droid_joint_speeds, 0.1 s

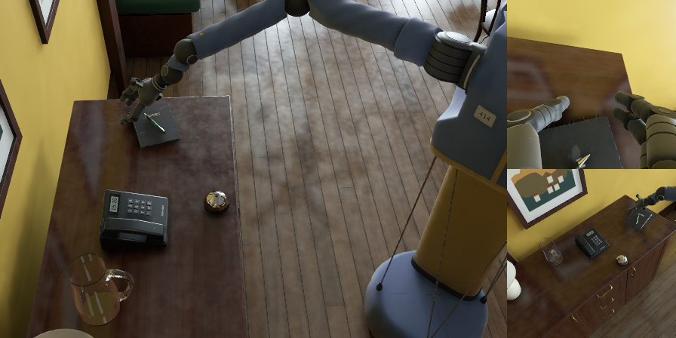R joints 107 89 -124 69 -34 -18 -160, 655 -1161 40, 44 -56 -70, -72 -69 10, 76, tips 0 -50 177, 15 49 178, -15 49 178. Torso joints 852. Camera 1589 235 1515, -52 -43 -74, -65 76 2

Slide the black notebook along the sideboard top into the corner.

[-0.07, 0.05, -0.01, 0.12, 0.06, -0.07, 0.05, 0.50, 0.000, 0.000, 0.000, 0.000, 0.000, 0.000, 0.000, 0.000, 0.000, 0.000]
